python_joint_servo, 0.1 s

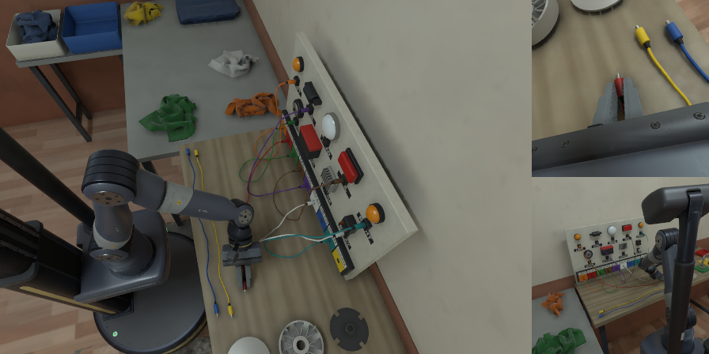R joints 9 26 101 -51 64 118, 417 -216 16, -10 -69 -71, -99 15 0, 12. Torso joints 356. Base. Camera 394 -395 925, 17 49 -86, 96 -27 4
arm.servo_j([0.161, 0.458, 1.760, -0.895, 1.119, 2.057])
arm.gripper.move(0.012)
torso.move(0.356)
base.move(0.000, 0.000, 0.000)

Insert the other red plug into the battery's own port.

arm.servo_j([0.158, 0.435, 1.748, -0.881, 1.142, 2.030])
arm.gripper.move(0.000)
